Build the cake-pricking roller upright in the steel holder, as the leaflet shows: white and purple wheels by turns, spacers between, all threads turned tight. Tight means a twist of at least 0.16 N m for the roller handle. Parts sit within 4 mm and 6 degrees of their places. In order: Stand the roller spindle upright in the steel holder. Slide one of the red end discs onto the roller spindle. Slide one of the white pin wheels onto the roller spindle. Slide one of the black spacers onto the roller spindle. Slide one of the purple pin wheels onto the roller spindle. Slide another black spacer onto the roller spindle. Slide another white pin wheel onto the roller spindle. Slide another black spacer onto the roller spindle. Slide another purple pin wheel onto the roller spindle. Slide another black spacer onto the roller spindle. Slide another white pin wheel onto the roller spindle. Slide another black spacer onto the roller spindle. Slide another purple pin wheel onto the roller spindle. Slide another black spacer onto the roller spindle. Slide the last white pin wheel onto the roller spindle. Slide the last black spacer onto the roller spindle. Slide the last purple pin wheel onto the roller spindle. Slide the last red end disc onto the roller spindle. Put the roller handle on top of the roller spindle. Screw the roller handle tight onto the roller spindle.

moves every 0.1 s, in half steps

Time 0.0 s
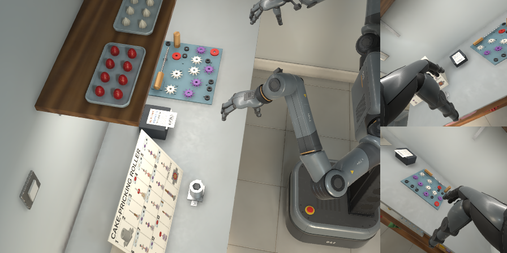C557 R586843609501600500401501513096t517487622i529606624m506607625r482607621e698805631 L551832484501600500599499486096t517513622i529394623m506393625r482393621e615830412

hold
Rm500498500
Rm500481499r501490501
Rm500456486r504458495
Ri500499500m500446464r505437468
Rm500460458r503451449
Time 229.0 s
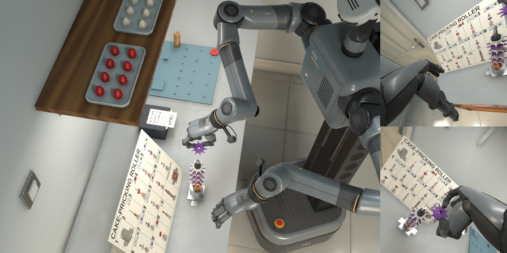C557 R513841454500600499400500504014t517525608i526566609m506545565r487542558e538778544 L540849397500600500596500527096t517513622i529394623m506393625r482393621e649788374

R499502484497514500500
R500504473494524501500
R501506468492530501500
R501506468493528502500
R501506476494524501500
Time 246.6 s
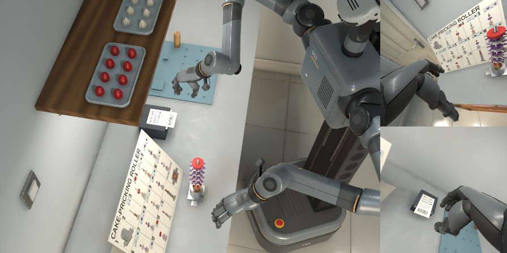C557 R502852523501600498407501537042t517517624i526575625m506575624r487541567e555778598 L540849397500600500596500527096t517513622i529394623m506393625r482393621e650788374

R484516608500510500500i500501500e559488559
R485514606502508501500e557488550
R488514606502508501500
R488514606500510500500
R490516607500510500500
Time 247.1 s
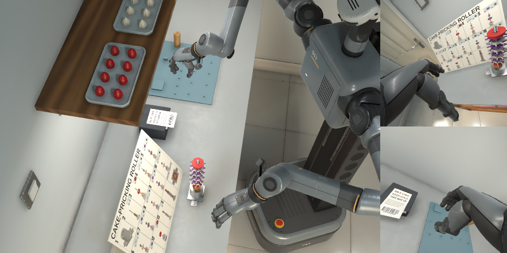C557 R498856552500600498411501545042t517518623i526576625m506576625r487540567e571774611 L540849397500600500596500527096t517513622i529394623m506393625r482393621e649788374

R491516608502510501500
R493516610502510501500
R494514608500510500500
R494514605500510500500
R494514608501510498500
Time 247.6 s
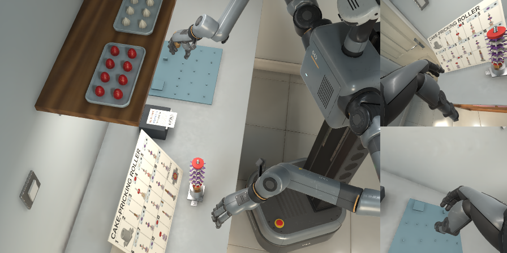C557 R496860581500600499415501553042t517518623i526576625m506576625r487540567e584771617 L540849397500600500596500527096t517513622i529394623m506393625r482393621e649788374

R494516608501508498500
R494514608502508501500
R495514606502510501500
R497516608500510500500
R496516609500510500500
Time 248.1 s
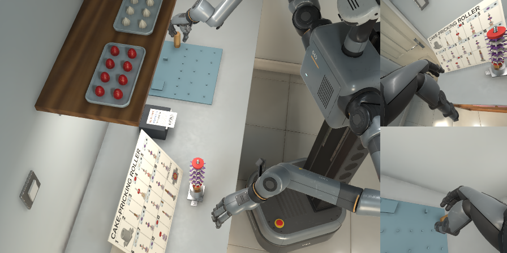C557 R495864610501600499420501560042t517518623i526576625m506576625r487540567e590769619 L540849397500600500596500527096t517513622i529394623m506393625r482393621e649788374

R494516608502510501500
R494516605502508501500
R496530589502508501500
R499552562500506500500
R499562532
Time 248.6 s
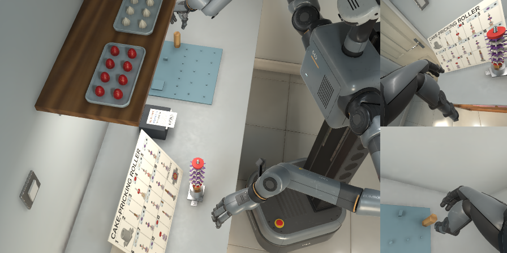C557 R494872635501600499425501566042t517518623i526576625m506576625r487540567e587772619 L540849397499600500596500527096t517513622i529394623m506393625r482393621e649788374

R498554513
R499536502
R501516498
hold
hold
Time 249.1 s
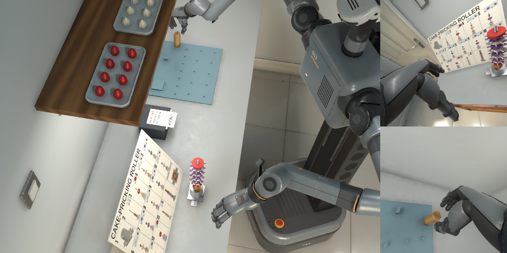C557 R494881637501600500425501566042t517518623i526576625m506576625r487540567e584776618 L540849397500600500596500527096t517513622i529394623m506393625r482393621e649788374

hold
hold
R497504500500496500500
R497510500500490500500
R497516500500484500500
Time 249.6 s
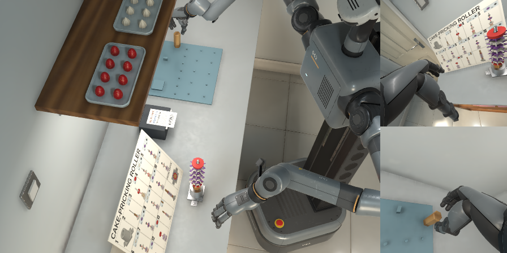C557 R493882637501600500422501562042t517518623i526576625m506576625r487540567e583777618 L540849397500600500596500527096t517513622i529394623m506393625r482393621e649788374

R496522502500482500500
R496532502502484501500
R497538500500488500500
R497536500
R498530499t500503500i500498500m500497500
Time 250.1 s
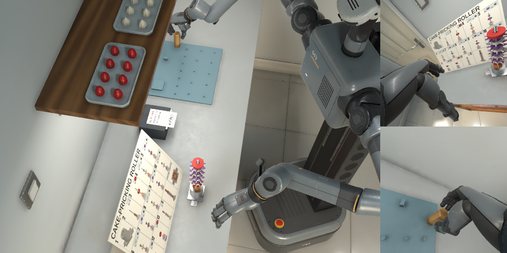C557 R493891637501600500415501553042t517518623i526576625m506576625r487540567e580782618 L540849397500600500596500527096t517513622i529394623m506393625r482393621e649788374

R500518500t500505500i500495500m500495500
Rm500495500
R500500500t500504500i500495500m500495500
Rt500504500i500496500m500495500
Ri500495500m500495500
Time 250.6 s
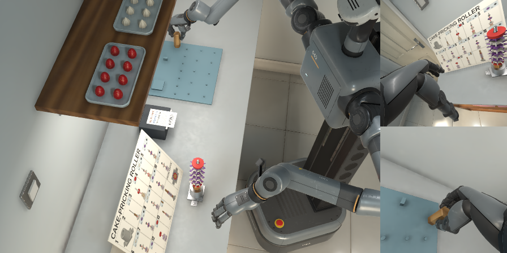C557 R493893637501600500416501554027t517525624i526569625m506568625r487540567e580784618 L540849397500600500596500527096t517513622i529394623m506393625r482393621e649788374

Rt500504500i500495500m500495500
Rt500501500i500495500m500495500
Rt500503499i500499499m500499499
Rt500509498i500497499m500497498r500500498
Rt501516496i500495498m500495497r500500497
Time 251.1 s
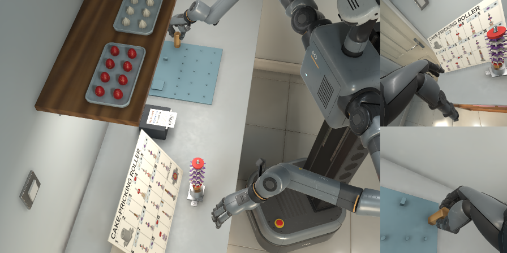C557 R493893637501600500416501554023t517526623i525566624m506565624r487540566e580784618 L540849397500600500596500527096t517513622i529394623m506393625r482393621e649788374

Rt501516496i499493498m500494497r500500497
Ri499492498m500493498r500500497
R500496500r500500497
R501478498t502514496r500500497
R501456496r500500497
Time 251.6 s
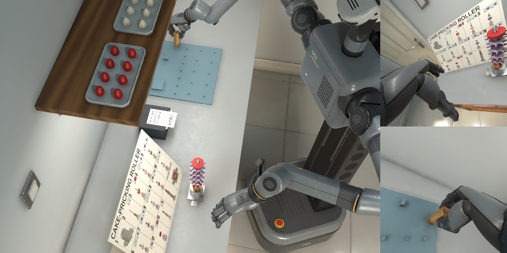C557 R493890637501600500416501554021t516528623i525566624m506564624r487540561e580782618 L540849397500600500596500527096t517513622i529394623m506393625r482393621e649788374

R503434480500494500500
R503426455500488500500t503514497r500501497
R505438426500482500500
R505456404500476500500
R503466395500472500500t502514496r500501499
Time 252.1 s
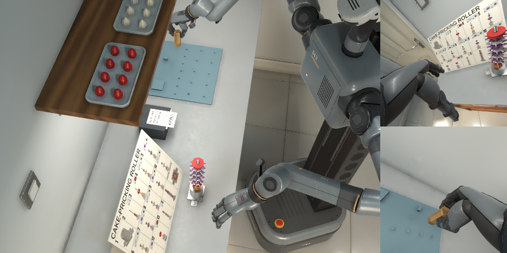C557 R494874619500600500408500540021t517528623i525567624m506564624r487541557e588772619 L540849397500600500596500527096t517513622i529394623m506393625r482393621e649788374

R503468395500472500500
R505466394500472500500
R506464392500470500500
R506466395498472499500
R505466394498472499500
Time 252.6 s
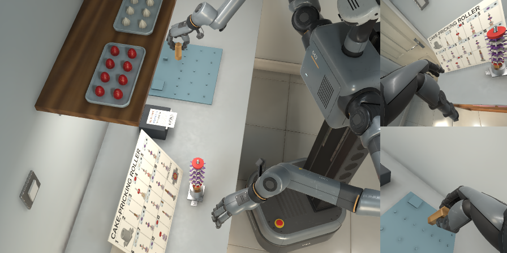C557 R495865591500600500401500514021t517528623i525567624m506564624r487542557e590769619 L540849397500600500596500527096t517513622i529394623m506393625r482393621e649788374

R503466392500472500500
R505468396501472498500
R506466395501472498500
R507464393498472499500
R506464392498472499500
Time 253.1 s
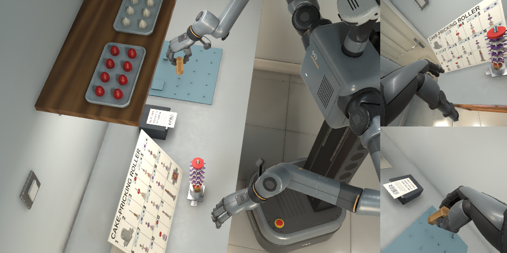C557 R496856562501600500401501488021t517528623i525567624m506564624r487542557e586770618 L540849397500600500596500527096t517513622i529394623m506393625r482393621e649788374

R506466392500472500500e464508488
R507466393500472500500e459502482
R509464394500472500500e459504482
R513464395500472500500e459508482
R519468397498472499500e457510478
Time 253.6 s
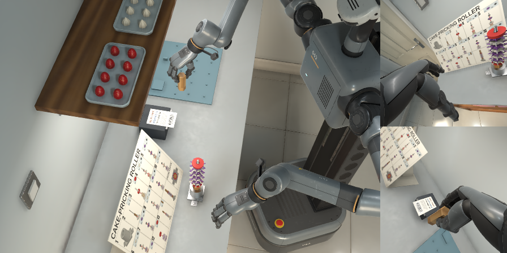C557 R499846533501600501407501462021t517528623i525567624m506564624r487542557e575772613 L540849397500600500596500527096t517513622i529394623m506393625r482393621e649788374

R521466396498472499500e455504474
R523464395500472500500e451502466
R527464398500472500500e450502460
R529466397500472500500e449504457
R531466398500472500500e450500453
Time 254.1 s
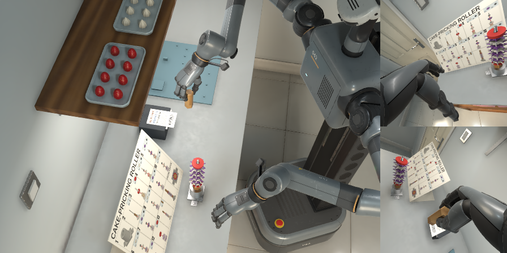C557 R506837505501600501421501439021t517528623i525567624m506564624r487542557e561774604 L540849397500600500596500527096t517513622i529394623m506393625r482393621e649788374

R533466400499474502500e453496450
R534466401497474500500
R535466399498472499500
R534466401500472500500
R531468401500474500500
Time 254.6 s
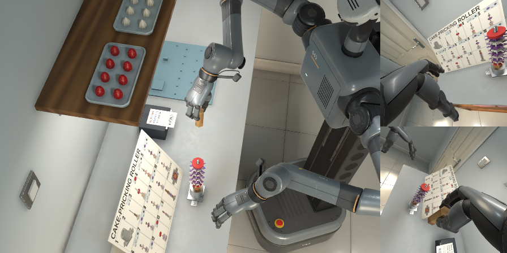C557 R515828477500600501439501421021t517528623i525567624m506564624r487542557e549773588 L540849397500600500596500527096t517513622i529394623m506393625r482393621e649788374

R519474407500480500500e465490426
R504482418498486499500
R488492429498490499500
R478498436
R470502440
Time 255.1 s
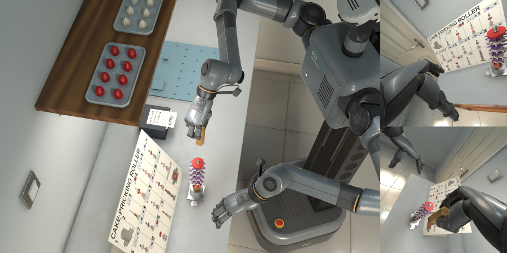C557 R513825457501600501447502415021t517528623i525567624m506564624r487542557e541772569 L540849397500600500596500527096t517513622i529394623m506393625r482393621e649788374

R467504443499500502500
R471506451
R479504462
R488500479
hold
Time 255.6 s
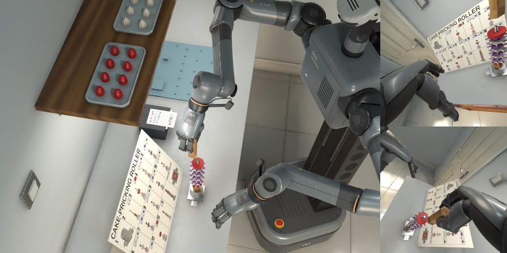C557 R507826446501600501447502415021t517528623i525567624m506564624r487542557e539774556 L540849397500600500596500527096t517513622i529394623m506393625r482393621e649788374

hold
R500500503
hold
hold
Re502482497
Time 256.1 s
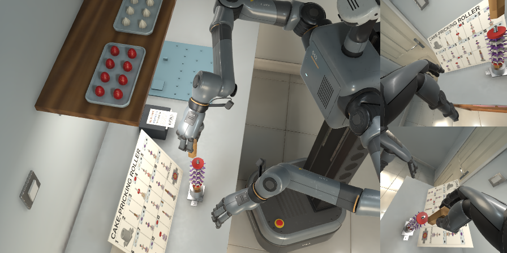C557 R507827447500600501447501415021t517528623i525567624m506564624r487542557e539775556 L540849397500600500596500527096t517513622i529394623m506393625r482393621e649788374

Re506462495
R503498500e510450493
Re513448490
R500498500e513454490
Re508474493
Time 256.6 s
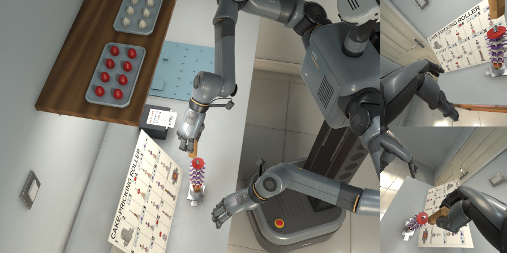C557 R507826447500600501447501415021t517528623i525567624m506564624r487542557e541763554 L540849397500600500596500527096t517513622i529394623m506393625r482393621e649788374

hold
hold
R509502494
R517504488498500499500
R521506486
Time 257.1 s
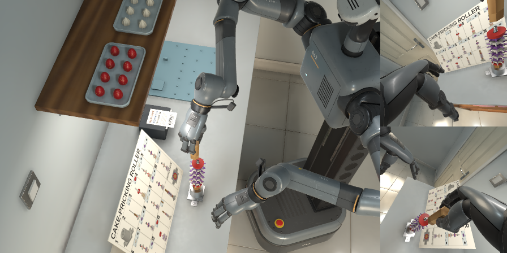C557 R509827445501600500447501415021t517528623i525567624m506564624r487542557e541762553 L540849397500600500596500527096t517513622i529394623m506393625r482393621e649788374

R520508487
R512512491
R505514496
R500516500
R500516500
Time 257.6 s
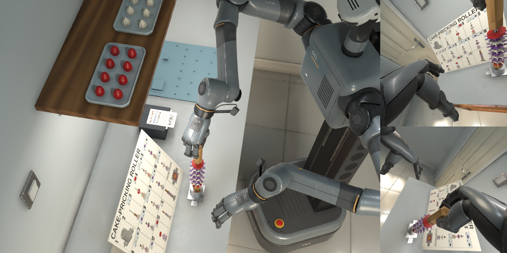C557 R512831443501600500447501415021t517528623i525567624m506564624r487542557e541764552 L540849397500600500596500527096t517513622i529394623m506393625r482393621e649788374

R500516500
R500514500499504502500
R500508500499522502500
R502506501500542500500
R503506500500568497500e504490468
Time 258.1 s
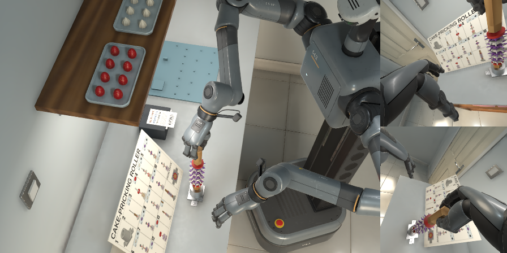C557 R512832443500600500430500429021t517528623i525567624m506564624r487542557e541765551 L540849397500600500596500527096t517513622i529394623m506393625r482393621e649788374

R501506498500586497500
R500504497501592498500
R500504497503594500500e513494422
R500504500502594501500i499491498m500495499r500501499
R500504500502596501500
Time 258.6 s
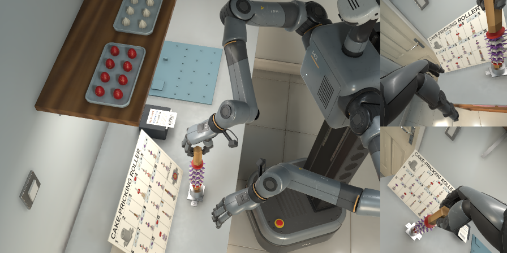C557 R512832443500600499400500506021t517528623i525567625m506564624r486543556e543763534 L540849397500600500596500527096t517513622i529394623m506393625r482393621e649788374

R500504500501596498500e526514412
R500506500501596498500
R501506498501594498500
R501506498501592498500
R500508500501584498500e543536422
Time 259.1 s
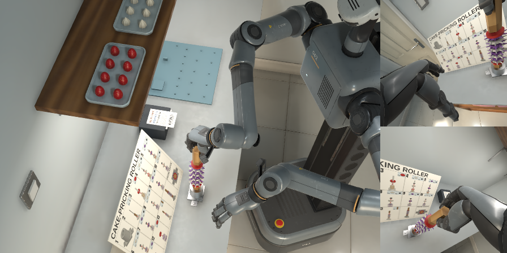C557 R512832443500600499440501580021t517528623i525566625m506564624r486543556e551770512 L540849397500600500596500527096t517513622i529394623m506393625r482393621e649788374

R502508501501568498500e546522432
R502506501503540500500e535514454
hold
hold
hold
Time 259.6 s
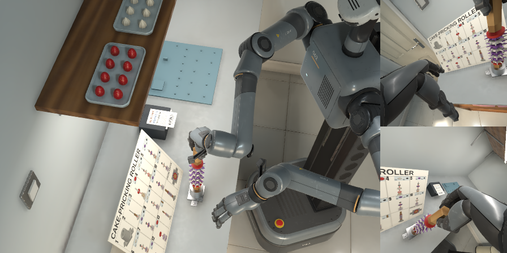C557 R512832443499600500461500592021t517528623i525567625m506564625r486543556e558773502 L540849397499600500596500527096t517513622i529394623m506393625r482393621e649788374

hold
hold
R501506498498498499500t503512497
R500506500498494499500t501505499i500496499m500498499
Rt499500500i500501500m500501500
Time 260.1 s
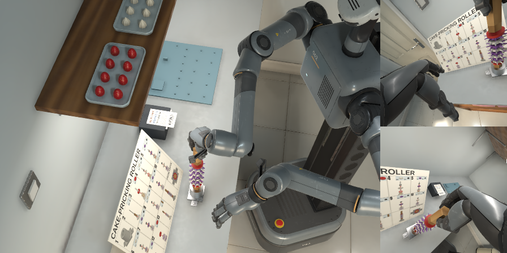C557 R512832443499600499458500591022t517527623i525567625m506564624r486543556e557772503 L540849397499600500596500527096t517513622i529394623m506393625r482393621e649788374

R498506499501496498500t500499500
R498506499501496498500t500499500i500502500m500502500
R500502500500492500500t500498500i500502500m500503500
R500500500498474499500t500496500i500504500m500504500
R499498502497452498500t500491500i501508500m500510500r500498504
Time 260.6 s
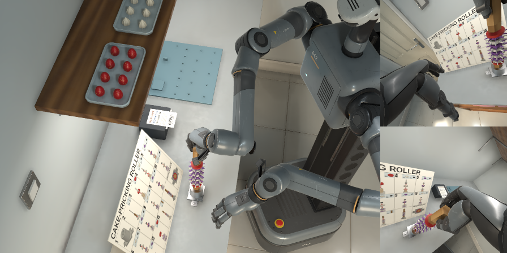C557 R512833442501600499445501584030t516523623i526571625m506568624r486543556e555771506 L540849396500600500596500527096t517513622i529394623m506393625r482393621e649788374

R500498503497428498500t500493500i501506500m500509500r500499505e467456565
R500498503497410498500r500500506
R500500503497402498500r500499506
R500500500497398498500e469474589
R500500500498398496500r500499504
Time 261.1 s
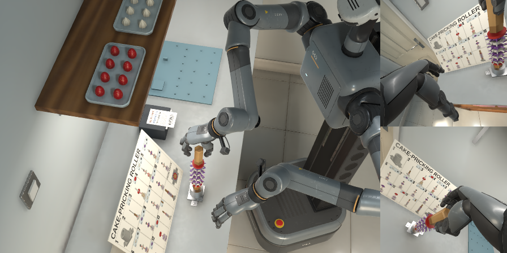C557 R512833443504600500401504512042t516518623i526576625m506576624r487541565e546761526 L540849397500600500596500527096t517513622i529394623m506393625r482393621e649788374

R500500500501398496500e478494583
R500500500501400496500
R500500500501400496500e485510566
R500500500501402496500
R498500499500402497500
